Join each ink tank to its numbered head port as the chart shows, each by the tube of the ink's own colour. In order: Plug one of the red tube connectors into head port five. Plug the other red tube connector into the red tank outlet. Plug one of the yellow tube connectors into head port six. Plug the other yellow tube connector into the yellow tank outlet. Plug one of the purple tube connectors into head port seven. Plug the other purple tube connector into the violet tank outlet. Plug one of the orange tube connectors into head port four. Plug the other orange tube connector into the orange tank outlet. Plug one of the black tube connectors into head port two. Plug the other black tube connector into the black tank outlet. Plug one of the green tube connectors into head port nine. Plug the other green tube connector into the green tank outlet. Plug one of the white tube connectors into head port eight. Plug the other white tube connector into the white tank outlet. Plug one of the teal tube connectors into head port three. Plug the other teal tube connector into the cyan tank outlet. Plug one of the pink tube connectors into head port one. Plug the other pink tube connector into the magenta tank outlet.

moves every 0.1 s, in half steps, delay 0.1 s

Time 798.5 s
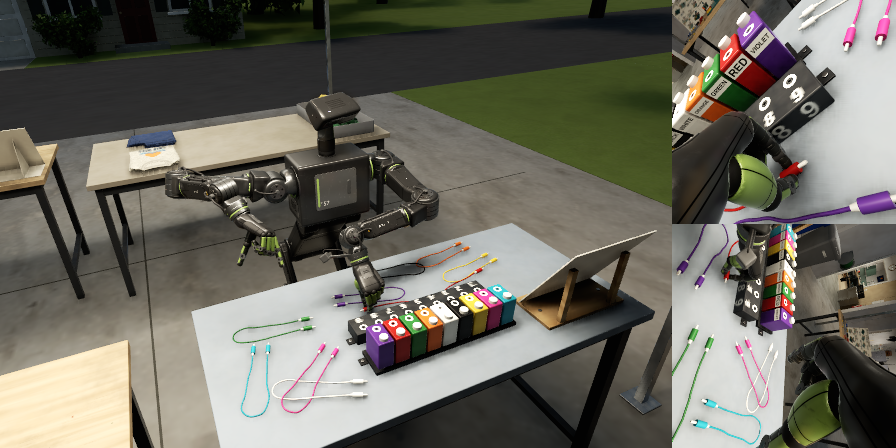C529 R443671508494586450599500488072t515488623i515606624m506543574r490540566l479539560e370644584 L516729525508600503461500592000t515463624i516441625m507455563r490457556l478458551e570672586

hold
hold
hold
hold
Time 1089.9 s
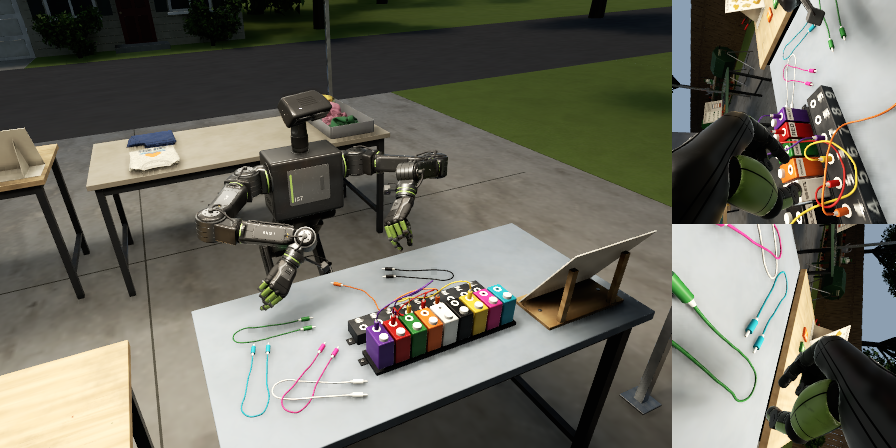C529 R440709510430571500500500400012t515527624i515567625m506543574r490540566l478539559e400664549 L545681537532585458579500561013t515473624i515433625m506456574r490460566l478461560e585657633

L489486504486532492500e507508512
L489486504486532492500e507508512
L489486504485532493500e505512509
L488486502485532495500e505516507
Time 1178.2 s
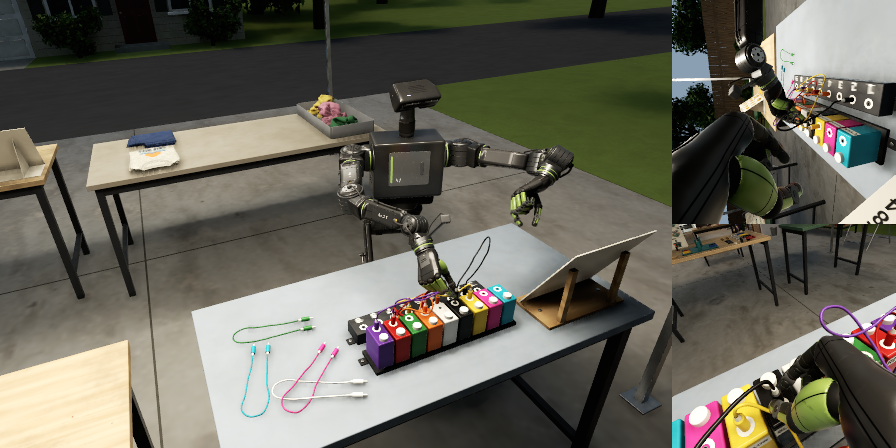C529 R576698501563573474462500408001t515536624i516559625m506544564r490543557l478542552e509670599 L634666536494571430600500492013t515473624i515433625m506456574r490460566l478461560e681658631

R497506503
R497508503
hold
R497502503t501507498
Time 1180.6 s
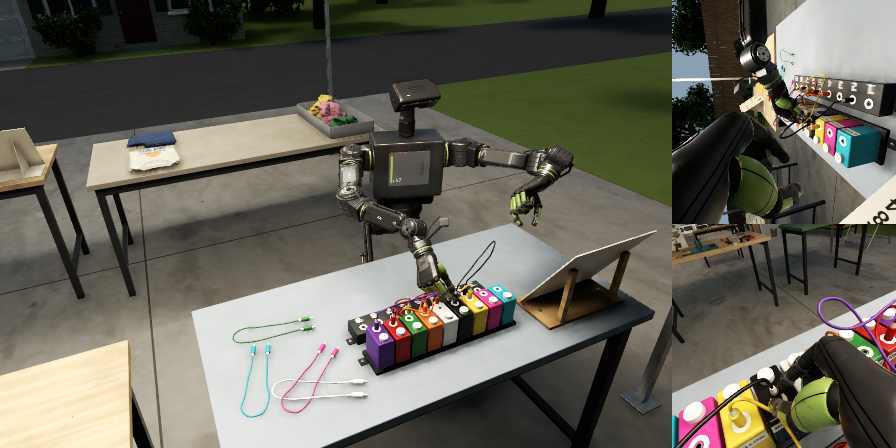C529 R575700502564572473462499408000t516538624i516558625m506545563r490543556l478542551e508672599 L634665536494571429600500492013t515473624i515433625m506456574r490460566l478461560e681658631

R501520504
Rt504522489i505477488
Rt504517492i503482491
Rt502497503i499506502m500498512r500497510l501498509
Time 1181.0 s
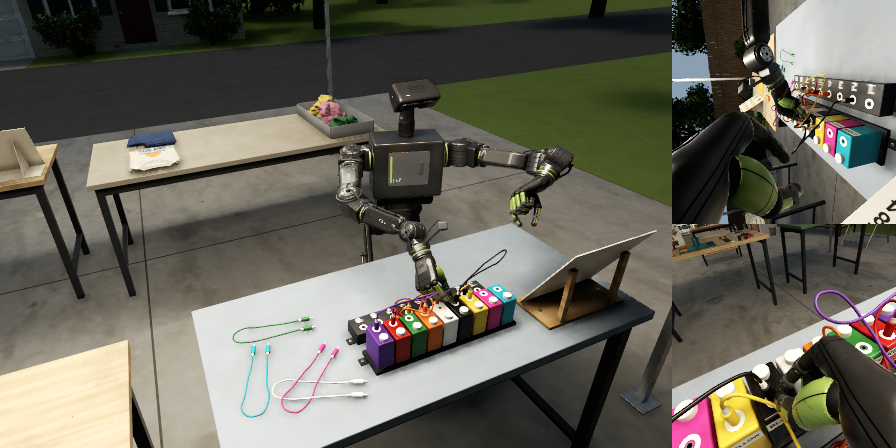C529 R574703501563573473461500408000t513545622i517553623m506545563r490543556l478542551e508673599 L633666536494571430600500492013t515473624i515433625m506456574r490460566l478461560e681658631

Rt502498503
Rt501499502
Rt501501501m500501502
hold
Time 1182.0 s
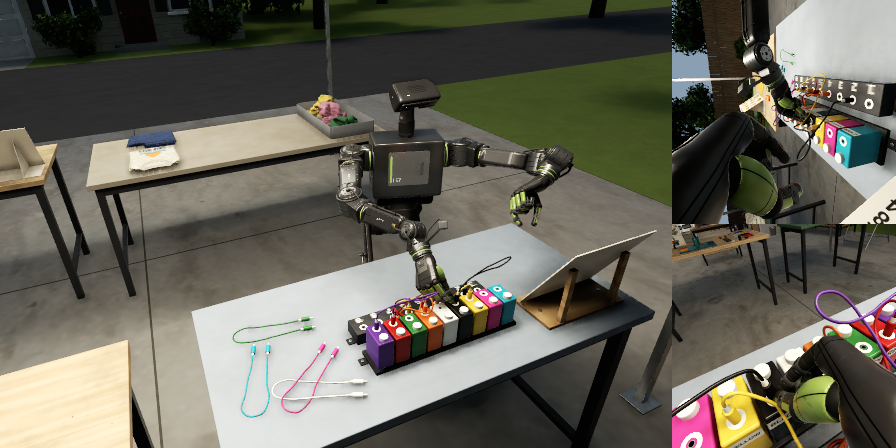C529 R574703502563573474461500408000t513547623i516557625m506544572r490541564l479540558e508673599 L634666536494571430600500492013t515473624i515433625m506456574r490460566l478461560e681658631

hold
Rt503502499i501495498
Rt502495501i500500499m500500501r500500501l500500501
R506500504t502486501i499505500m500500502r500500502l500500502
Rt502484501i499507500m500500502
R510492503t502483502i499507501m500500502r500500502
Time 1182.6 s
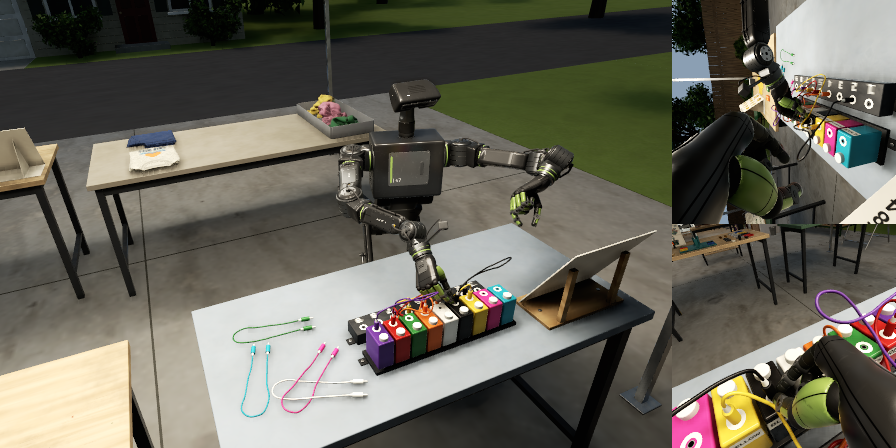C529 R574703502563573474462500408000t514540623i516560625m506544572r490540564l478539558e508673599 L634666536494571430600500492013t515473624i515433625m506456574r490460566l478461560e681658631

R509478501t500487501i499505500
R506472500i500502500
Rt501495500i500499500
Ri500499500
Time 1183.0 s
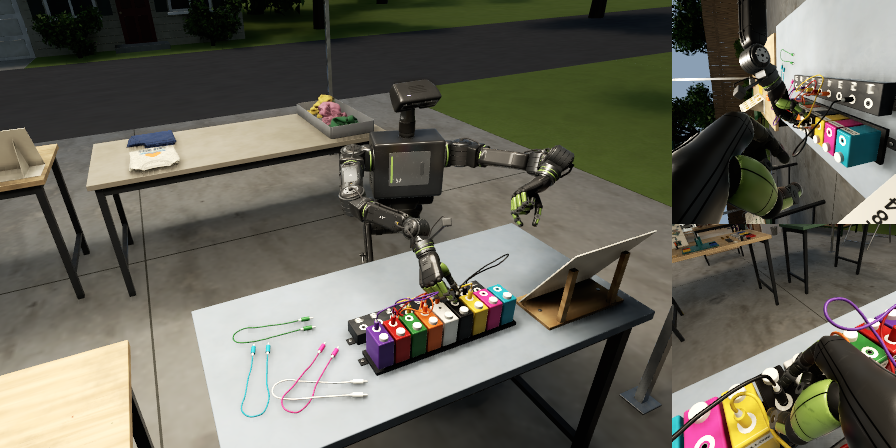C529 R577700501563573474462500408014t514525624i515565625m506544574r490540566l478540559e510672599 L634666536494571430600500492013t515473624i515433625m506456574r490460566l478461560e681658631

R497496503t502500500
hold
R497494503t501504500i501496500
R496492501t500504500i500496500
R496492501t500504500i500496500
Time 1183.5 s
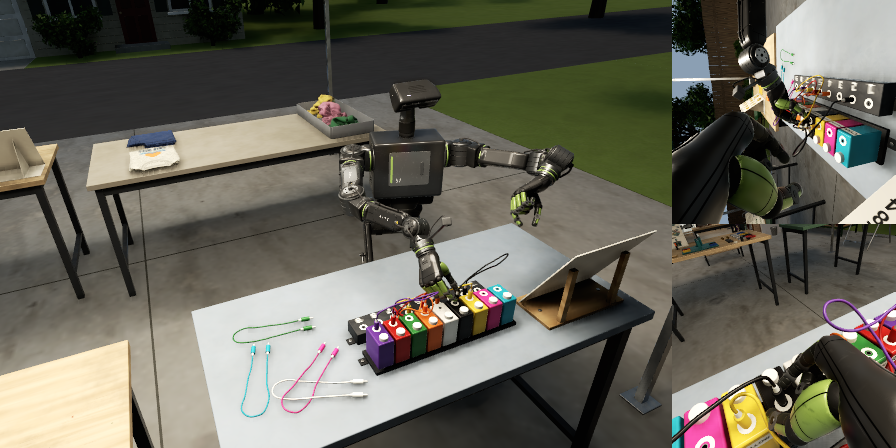C529 R576700501563573474462500408013t515526624i515564625m506544574r490540566l478540559e509672599 L634666536494571430600500492013t515473624i515433625m506456574r490460566l478461560e681658631

Rt500504500i500495500
Rt501504500i501495500
Ri500500499
R497500503t501503501i500501500
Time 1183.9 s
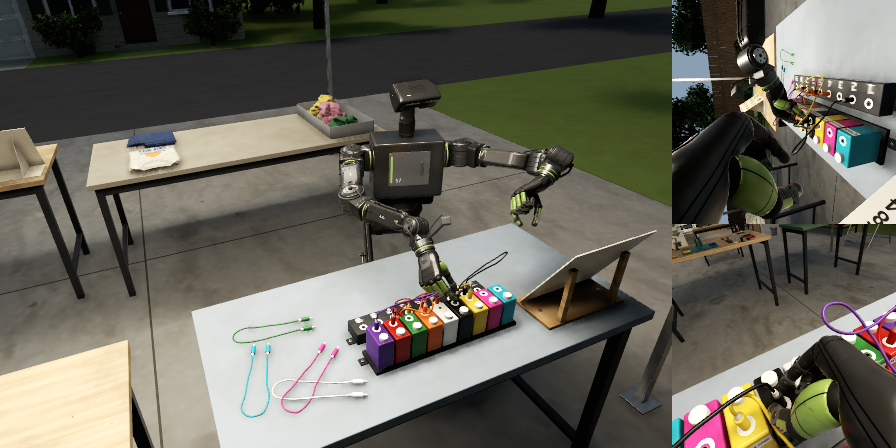C529 R576699501563573474462500408005t514531624i516559626m506544574r490540566l478540559e510671599 L634666536494571430600500492013t515473624i515433625m506456574r490460566l478461560e681658631

R495506504t501503501e500498500
R495512504t501504500
R495512504t500506500
R498514505t501510497i502490497
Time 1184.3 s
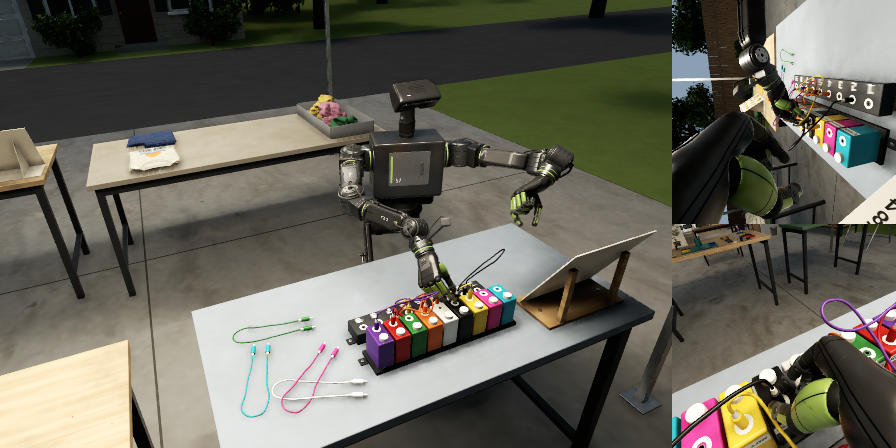C529 R576700501563573474462500408002t515535625i516560626m506544574r490540566l478540559e509671599 L634666536494571430600500492013t515473624i515433625m506456574r490460566l478461560e681658631

R498514505t503525489i505473488m500500497r500500498l501500498
R498512505t505538478i508460477r500500497
R500510506t506541476i509458474m500500497l501500497
Rm500500497r500500497
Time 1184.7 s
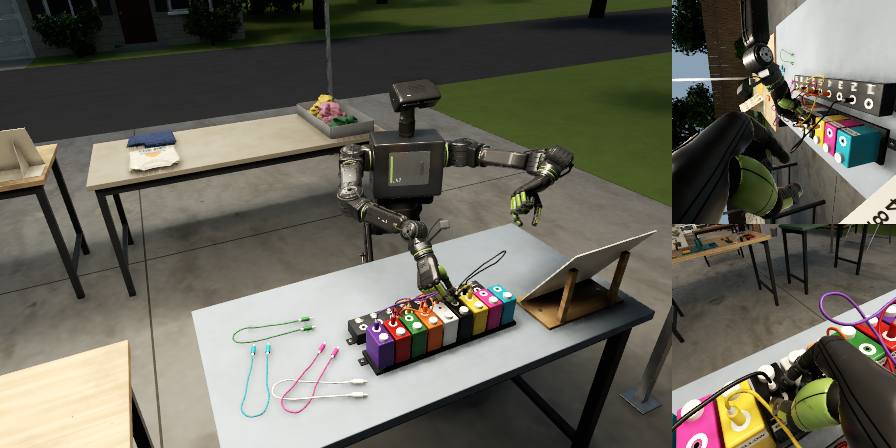C529 R575702501564572473462499408000t516539624i516559625m506544572r490540564l479540558e508672599 L634665536494571429600500492013t515473624i515433625m506456574r490460566l478461560e681658631

R501508504m500500497r500500497l500500498
R501508502m500500497l500500498
Rt507527483i508466479m500500497r500500497l500500498
R508504505t508521488i506470483m500500497l500501498
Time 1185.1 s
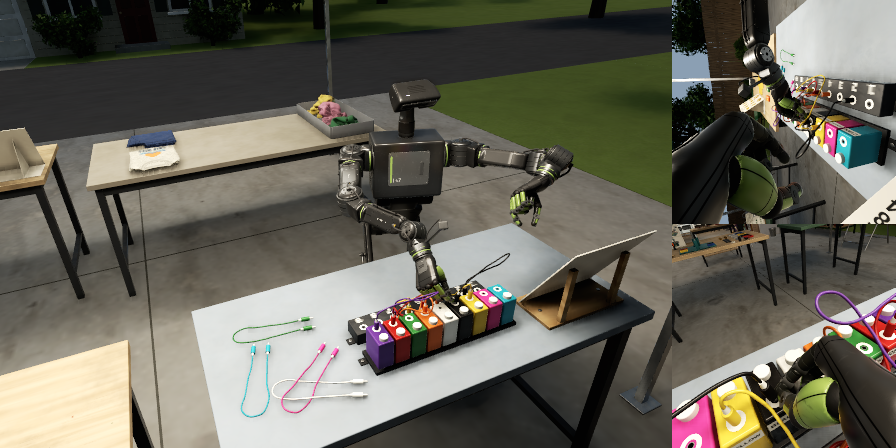C529 R574703501563573473461500408000t511550620i517553624m507544568r490540561l479540555e508673599 L633665536494571429600500492013t515473624i515433625m506456574r490460566l478461560e681658631

R507504508t505493505i499506502m500499507r500500506l500499505
Rt505497502i500498499m500499507
R508506505m500500505r499500504l500500504
R508500503m500500502r499500501l500500502
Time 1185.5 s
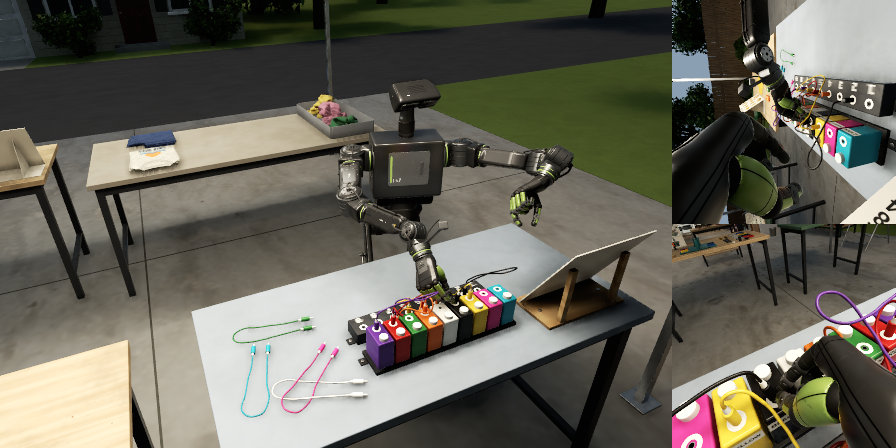C529 R574703501563573473461500408000t512547622i516557625m507543572r491540564l479539558e508673599 L634666536494571430600500492013t515473624i515433625m506456574r490460566l478461560e681658631

R508488503t504501500m499500500r500500499l500501500
R508484505m500500499l500500499
R507486506m500500498
R507488506r500501499
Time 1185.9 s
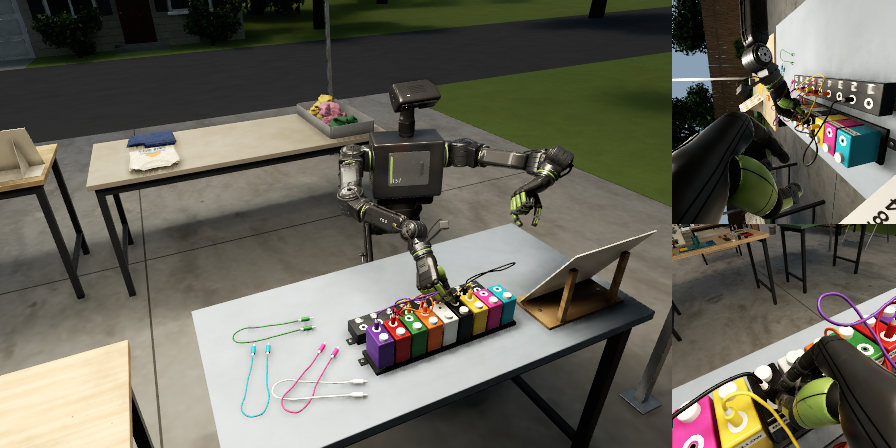C529 R575702501563573474461500408000t511546622i516556625m506543573r490540565l478539559e508672599 L634666536494571430600500492013t515473624i515433625m506456574r490460566l478461560e681658631

Rl501500499
Rm500500499
hold
hold
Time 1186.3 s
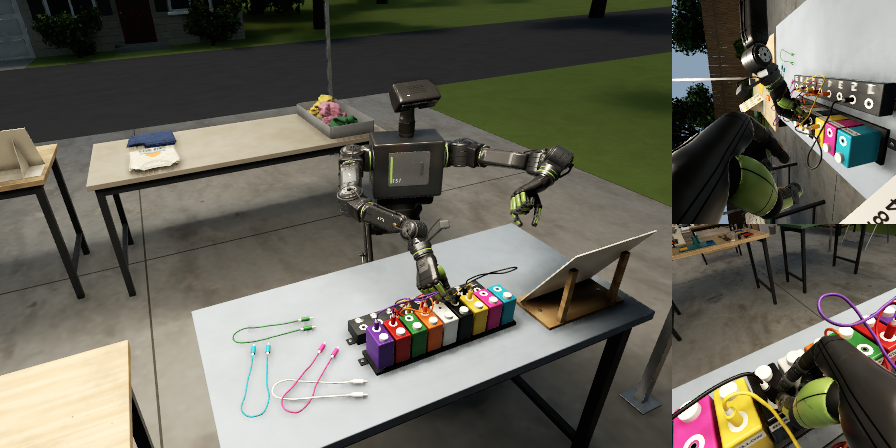C529 R575702501563573474461500408000t511546622i516556625m506543572r490541564l479539557e508672599 L634666536494571430600500492013t515473624i515433625m506456574r490460566l478461560e681658631

hold
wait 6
Rt505500501i501495499
R506488504t504493502i500501500m500500501r500500501l500500501
R506482504t504486502i499506500m500500502r500500502l500500502
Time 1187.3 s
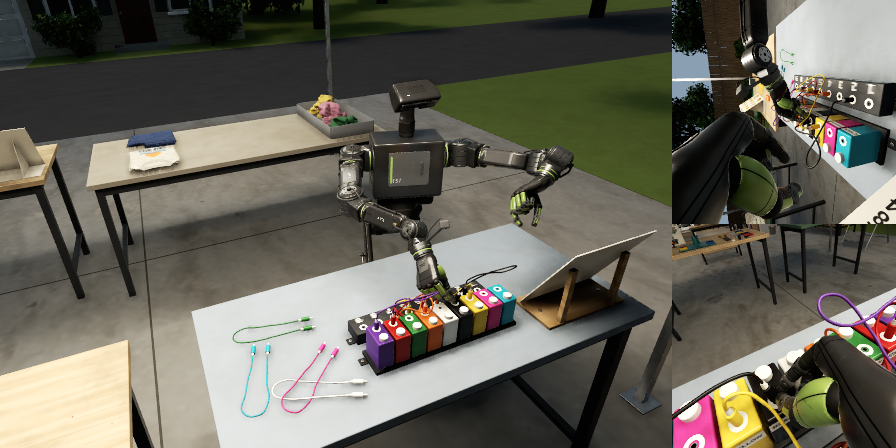C529 R575702501563573474461500408000t511545622i516557625m506543571r490541564l479539557e508672599 L634666536494571430600500492013t515473624i515433625m506456574r490460566l478461560e681658631

R506480504t503485502i499508500
R511482502t502487501i499508500m500500502
R515488501t501491500
R511492502t502494500i500501500
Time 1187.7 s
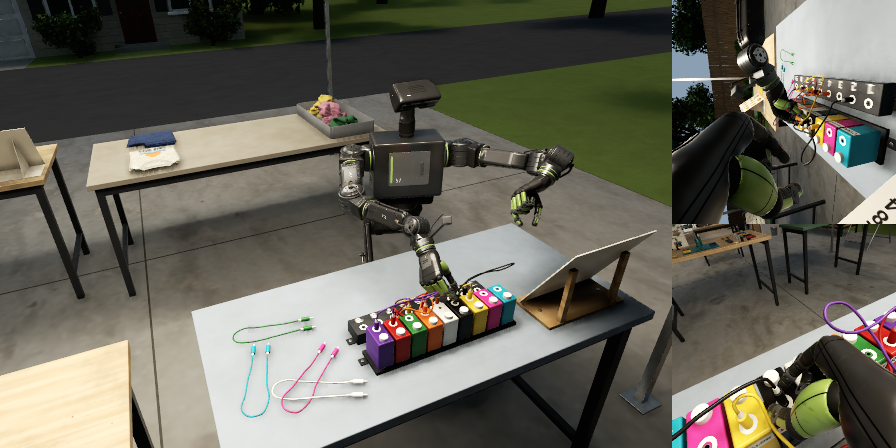C529 R577699501563573474462500408010t514529624i515565625m507544574r490541565l479539559e510671599 L634666536494571430600500492013t515473624i515433625m506456574r490460566l478461560e681658631

Rr500499501
hold
hold
Rt502501500
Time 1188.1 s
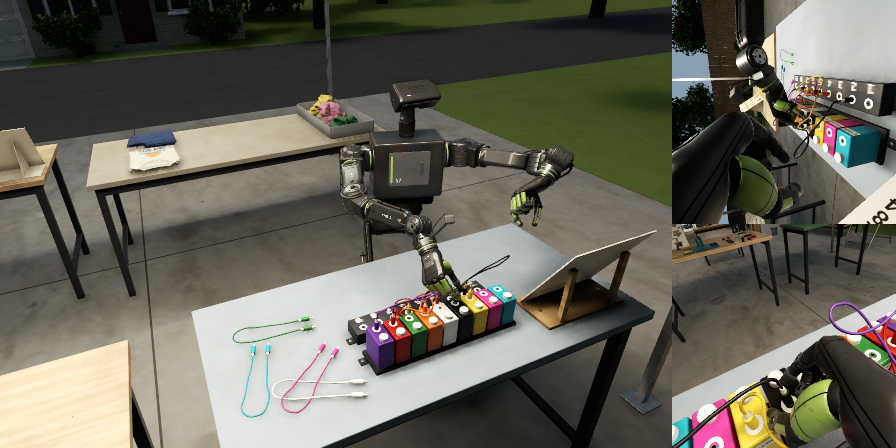C529 R578698501563573474462500408014t515525624i515565625m507544574r490540566l479539559e511670599 L634666536494571430600500492013t515473624i515433625m506456574r490460566l478461560e681658631

Rt501501500
Rt501502500
hold
R496498501t501502500
R488502502
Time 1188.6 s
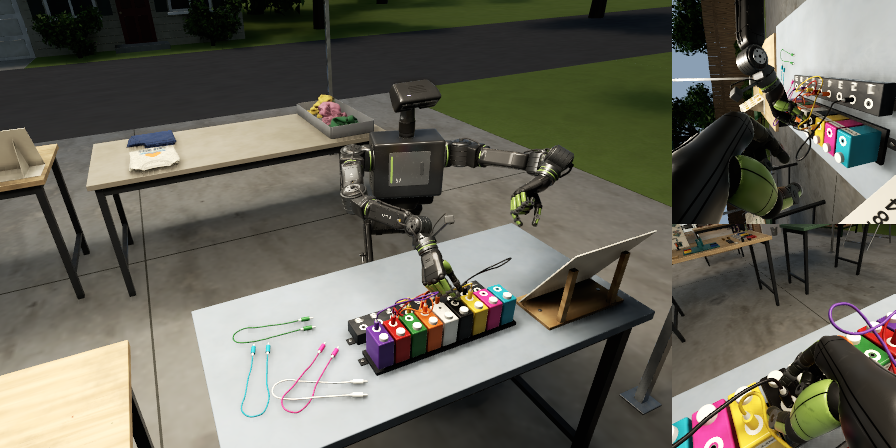C529 R578698501563573474462500408012t515527624i515565625m507544574r490540566l479539559e511670599 L634666536494571430600500492013t515473624i515433625m506456574r490460566l478461560e681658631

R484504502
R486502503t500501501
hold
R497498503
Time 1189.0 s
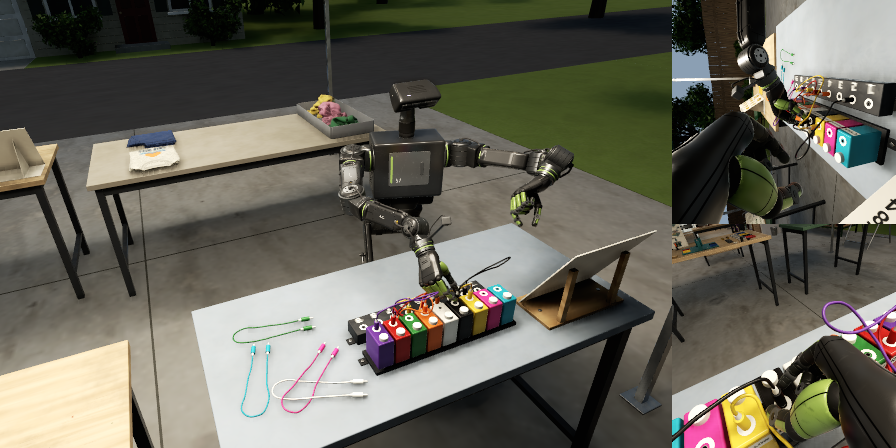C529 R576699501563573474462500408010t515529625i515565625m507544574r490540566l479539559e509671599 L634666536494571430600500492013t515473624i515433625m506456574r490460566l478461560e681658631

hold
Rt500507499i500496500
hold
R497496503
Rt500504500i500496500
